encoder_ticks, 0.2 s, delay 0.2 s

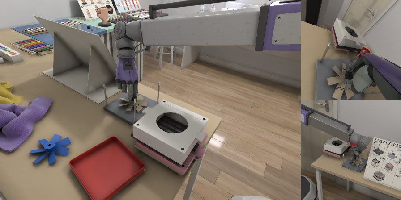R joints 2 77 306 27 -103 -133, 733 49 822, 0 0 -100, -65 76 0, 19, tips 15 30 122, 24 65 123, 6 63 123, -8 28 64, -16 31 56. Torso joints 695. Base. Camera 391 517 1216, 40 -71 -58, -85 -52 5
2069,2929,306,2353,875,539,19,15,30,122,24,65,123,6,63,123,-8,28,64,-16,31,56,695,0,0,2048

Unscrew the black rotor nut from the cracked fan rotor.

2106,2916,238,2472,1119,888,22,15,27,122,24,68,123,6,66,123,-8,28,65,-16,31,57,695,0,0,2048
